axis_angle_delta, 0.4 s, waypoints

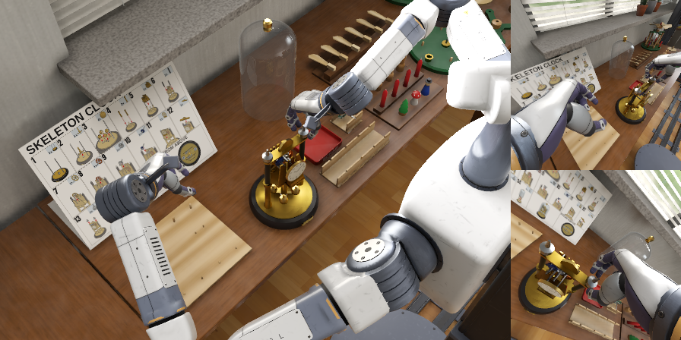R 482 -46 260, 2 0 -100, 100 1 2, 30, tips 14 24 124, 25 69 125, 7 69 125, -10 42 59, -22 41 53. L 504 295 364, -24 -52 -82, -91 42 0, 21, tips 16 -22 124, 15 -72 126, 6 -43 74, -10 -40 66, -22 -39 59. Base. Camera -87 645 1322, 43 -40 -81, -70 -71 -2

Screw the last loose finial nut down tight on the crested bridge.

right position: -0.1 -0.1 -0.3; rotation: 0.00 -0.01 1.00 24.6; gripper: 3.0; thumb: 0.0 -0.1 0.0; index: -0.1 0.0 0.0; middle: 0.0 0.0 0.0; ring: 0.0 -0.1 0.6; little: 0.1 -0.2 0.5
left position: 0.0 0.0 0.0; thumb: 0.0 0.0 0.0; index: 0.0 0.0 0.0; middle: 0.0 0.0 0.0; ring: 0.0 0.0 0.0; little: 0.0 0.0 0.0
base: 0.0 0.0 0.0
